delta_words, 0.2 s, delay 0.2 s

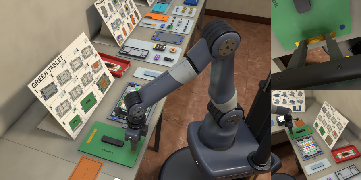R 1 846 604, 1 100 0, 34 0 94, 39. Camera 1673, 0 68 73, 100 0 0

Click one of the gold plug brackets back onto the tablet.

R right 21 up 20 away 72 tipaway 0 close 38
